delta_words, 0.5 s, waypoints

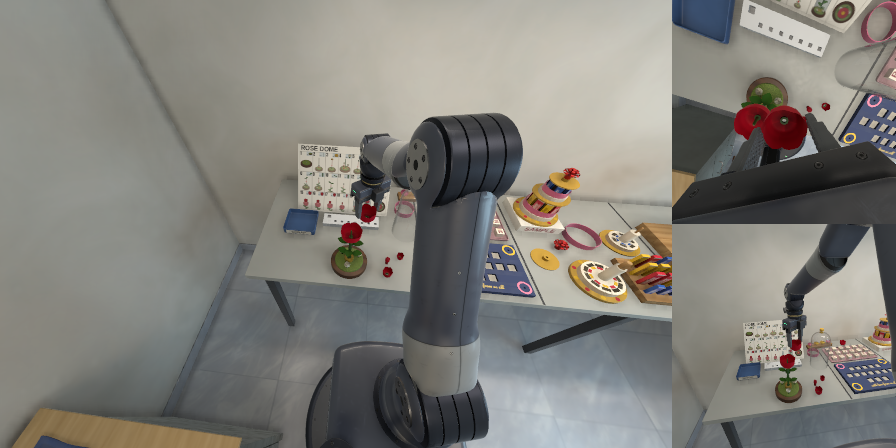R 102 552 516, 0 100 0, 87 0 50, 61. Base. Head 6 50. Camera 824, 0 77 64, 100 0 0

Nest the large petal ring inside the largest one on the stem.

R left 30 near 11 cw 1 close 1 B500500500
